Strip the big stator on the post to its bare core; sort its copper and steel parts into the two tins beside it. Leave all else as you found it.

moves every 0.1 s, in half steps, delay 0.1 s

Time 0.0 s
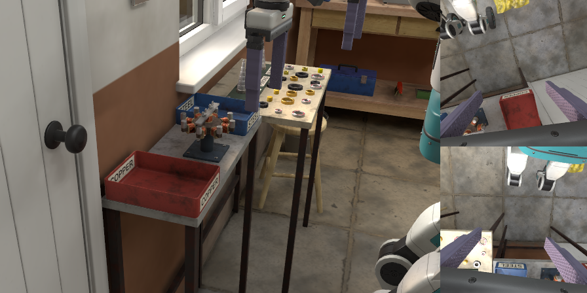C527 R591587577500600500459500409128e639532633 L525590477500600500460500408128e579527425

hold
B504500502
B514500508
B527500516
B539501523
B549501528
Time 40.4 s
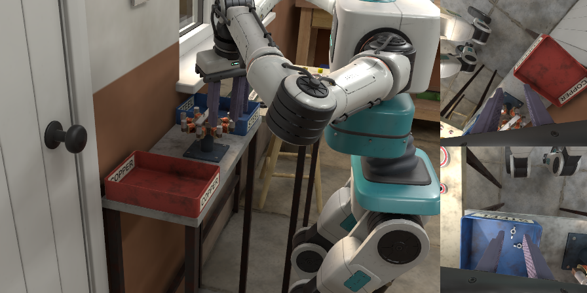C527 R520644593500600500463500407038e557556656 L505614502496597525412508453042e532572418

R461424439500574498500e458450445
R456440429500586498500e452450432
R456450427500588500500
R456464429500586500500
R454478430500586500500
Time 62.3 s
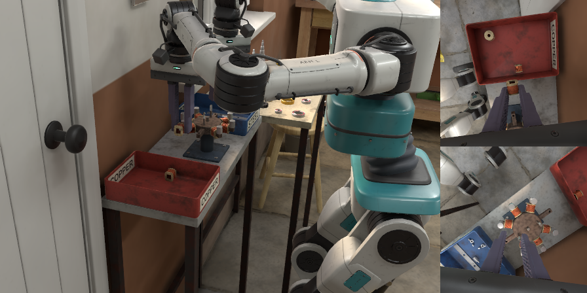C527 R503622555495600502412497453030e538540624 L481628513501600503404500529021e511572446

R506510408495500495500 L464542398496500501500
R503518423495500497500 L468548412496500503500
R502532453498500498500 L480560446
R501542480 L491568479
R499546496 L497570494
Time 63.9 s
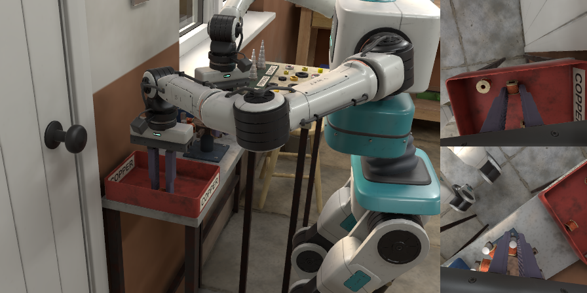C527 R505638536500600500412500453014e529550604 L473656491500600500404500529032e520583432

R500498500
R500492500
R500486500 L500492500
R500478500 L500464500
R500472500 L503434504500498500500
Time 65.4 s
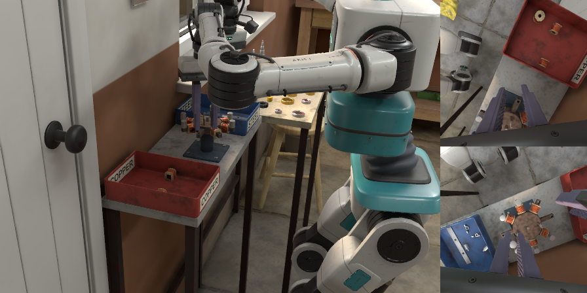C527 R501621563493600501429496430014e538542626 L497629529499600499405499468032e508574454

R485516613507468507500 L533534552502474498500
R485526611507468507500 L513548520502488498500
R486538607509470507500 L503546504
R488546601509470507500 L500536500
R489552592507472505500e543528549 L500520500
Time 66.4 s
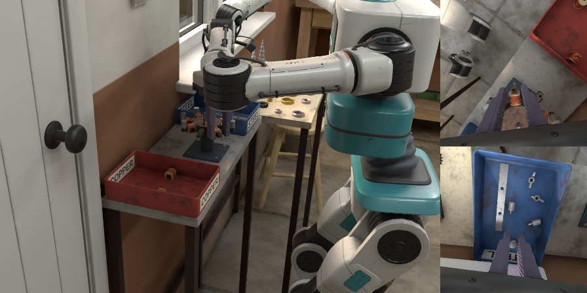C527 R496646608481598506467499406014e558557657 L503641539500600500412500453032e506579464

R500546500
R500532498
R500516498
hold
R500500500
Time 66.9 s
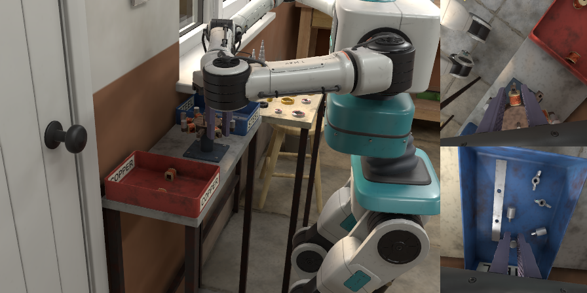C527 R496655608481598506467499406014e556562656 L503641539500600500412500453032e506579464

hold
R500500500500500500516 L500500500500500500468
hold
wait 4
R500492500 L502500500
R500466500 L505500493
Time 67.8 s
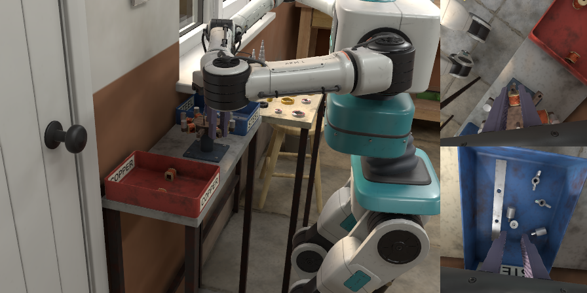C527 R496655608481598506467499406030e556562656 L503641539500600500412500453021e506579464

R499438496500502500500e510468503 L510500484
R498414484498508498500e501456490 L515500474
R493406465495518495500 L517500465
R484424431493536491500 L519500465
R479448404490552487500 L518500469
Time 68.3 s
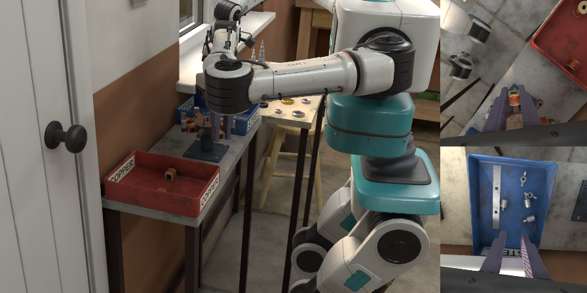C527 R495637604483598505460498408030e556554655 L506641534500600501412500453021e507579458

R475462392488558487500 L513500478
R475468392490558487500 L505500479
R478484396492556487500e443490409 L484496474
R479504408494548489500e454500417 L462492461
R486530445495530495500e471514451 L442488443
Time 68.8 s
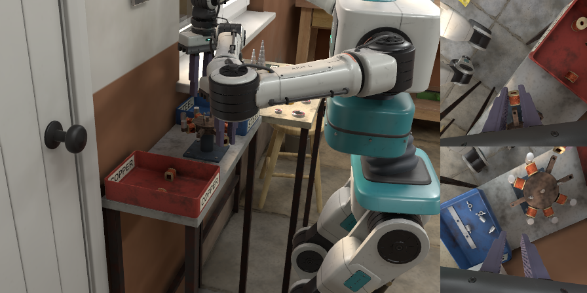C527 R489627576497600502419499441030e538549632 L507640527500600500412500453021e509579452

R495548480498512498500 L430486429
R498546500 L425484426498500502500
R500534502 L425488426
R500518500 L432502431e519490465
R500506500 L443518441
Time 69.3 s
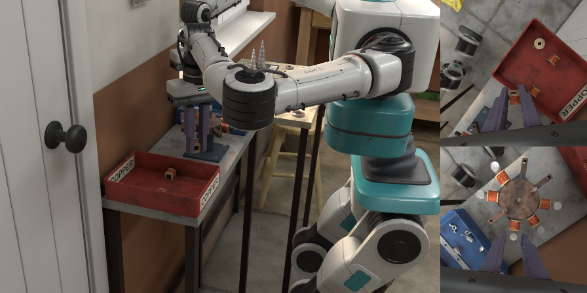C527 R487637569501600500412501453030e534553625 L489637508500600500412500453021e515577438

L467542466
R500500502 L488560489
L498562500
L500556502
L502546500
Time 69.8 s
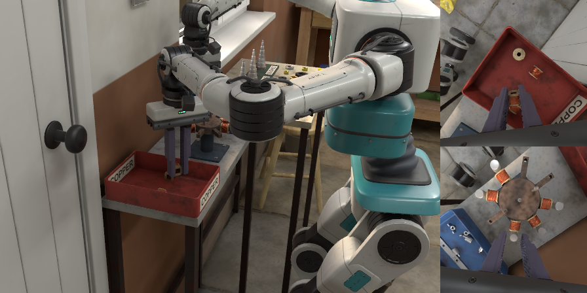C527 R487638569500600500412500453030e534554625 L480648500500600499412500453021e518580435

L502532500
L500514502
hold
L500500500
hold
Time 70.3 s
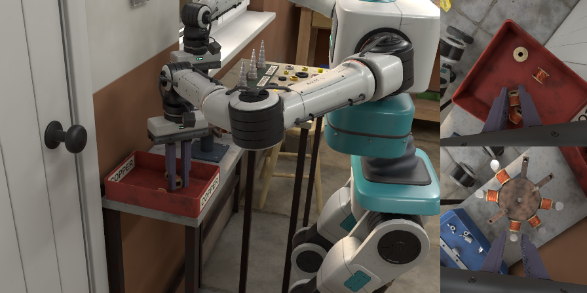C527 R487638569500600500412500453030e534554625 L481656500500600500412499453021e518584435

R500500500500500500470 L500500500500500500511
hold
hold
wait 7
L500494500
R500494498 L500466500
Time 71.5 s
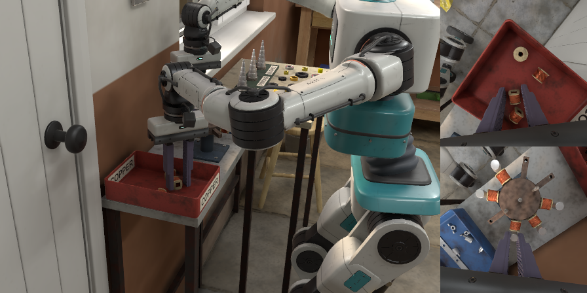C527 R487638569500600500412500453014e534554625 L481656500500600500412499453032e518584435

R500488498 L500436502
R500478498 L502410514502500500500e491460507
R500470498 L505400534e484458518
R500464500 L509414565504500501500e472464544
R501470510500498500500 L511436593505500503500
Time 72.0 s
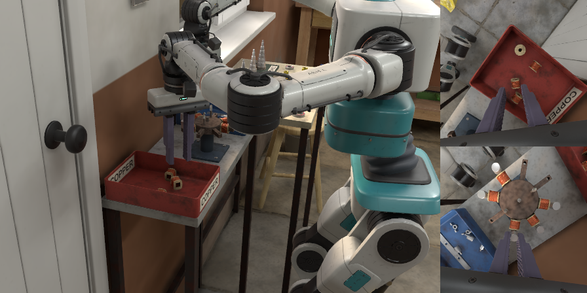C527 R487634568500600500412500453014e534552625 L481637503499600501412500453032e516576437

R507480533500486502500 L513448607506500503500
R515494563503472506500 L513456609506500503500
R522506590505460509500 L514468615506500503500
R527516607508452511500 L514482619506500503500e478486588
R530518613508450511500 L514492619508500503500e484486589
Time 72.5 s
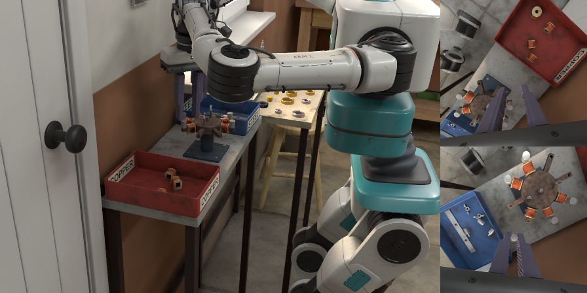C527 R490630581495600502423497436014e541550637 L485623532496600506412500453032e507571457

R530516613510450511500e578510584 L514500617509500505500
R527518611512452511500e581512576 L514506613509500505500
R524526600511456509500e573522563 L511518597506500503500
R517548566509470505500e548524540 L506538558
R509566535504484501500 L501554522502500502500
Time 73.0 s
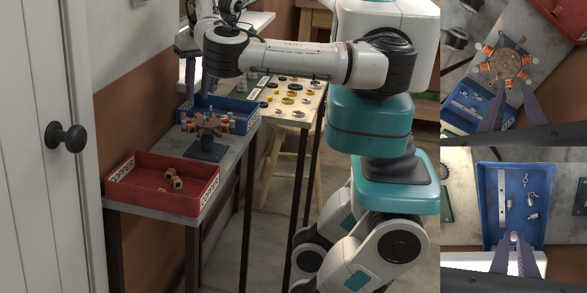C527 R497635612482598505460497408014e562554659 L488624563494599512412500453032e505569482

R502568512 L498558502
R501564504 L498554498
R500550500 L500544500
R500534498500500502500 L500534500
R500516500 L500520498
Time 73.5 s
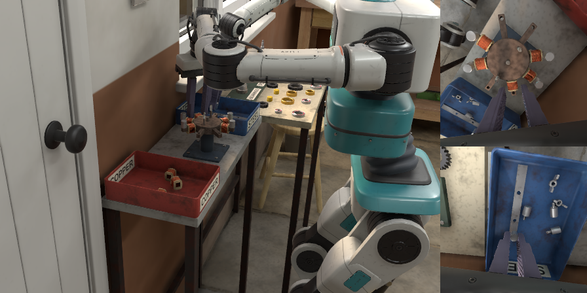C527 R499652616482598505467499406014e563561661 L489638566493599513412500453032e505577484

R500504500
hold
hold
hold
hold
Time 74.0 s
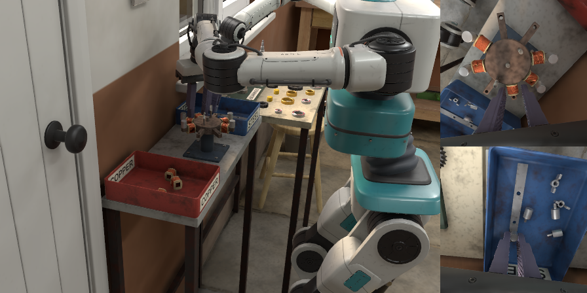C527 R499654616481598505467499406014e563562661 L489641566493599513412500453032e505578483

hold
hold
R500504500500500500516 L500500500500500500468
hold
hold
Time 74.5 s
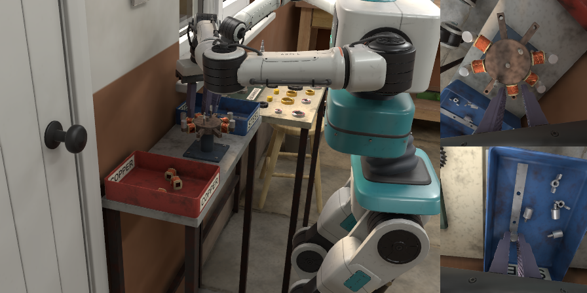C527 R499654616481598506467499406014e563562661 L489641566493599513412500453032e505578483

hold
L498500502
L495500507
L492500513
L487500524
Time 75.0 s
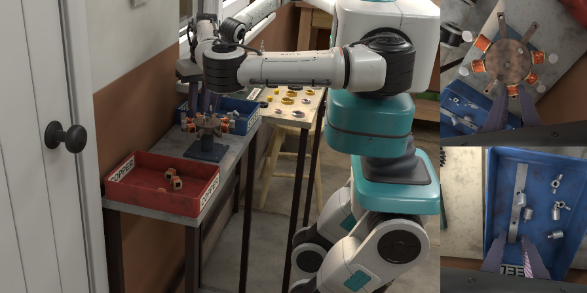C527 R499655616481598506467499406030e563562661 L488641566493599513412500453021e505578484

L482500533
L481500535
R500498500 L482500531
R500480500 L487500524
R500456500 L489496520
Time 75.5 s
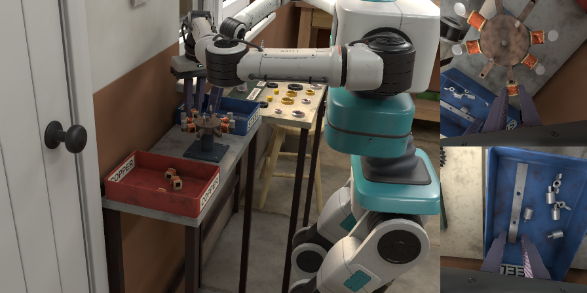C527 R499654616481598506467499406030e563562661 L484641574493599512412500453021e506578493

R501432494 L495472509
R504418485500500498500e505462495 L500444498
R510428458499500496500 L501440464
R514446429499498494500 L500452425498500498500
R518464413499498492500 L500474395495500495500e488486411
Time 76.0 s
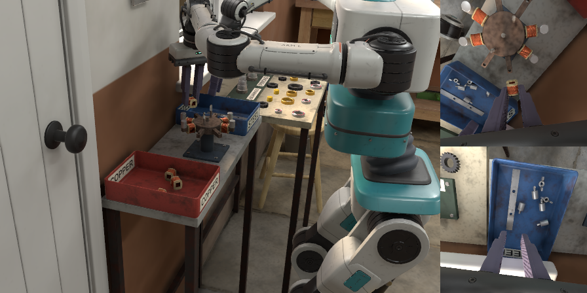C527 R500637612482598505467499406030e564555660 L483631574492599513412499453021e506573492

R520472408499498492500 L499492379493500495500
R519476406497498492500 L501500373491500495500
R521478406497498490500 L503502372491500495500
R521480406497498490500e453478440 L503506372493500495500
R521484404497498492500e455480436 L501512373493500495500e526502397
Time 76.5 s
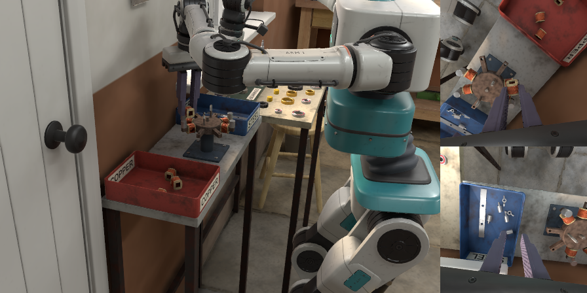C527 R505629587489599503469500405030e550548648 L483628541495600508412499453021e506572465

R519488404497498492500e456486433 L501518373493500495500
R521494404497498492500 L501524375493500495500
R521498404497498492500 L501530377491500495500
R519500406497498492500 L500534385
R515514421497500494500 L499550421496500499500
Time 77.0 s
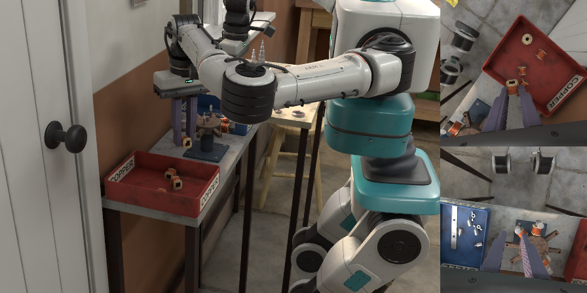C527 R511626560497600502470501404030e538545628 L483633507499600502412500453021e515575438

R512528442497500496500 L499566462496500499500
R506538471 L500574486e507520493
R501542492 L500572498
R502536498 L500556500
R500528500 L500540500
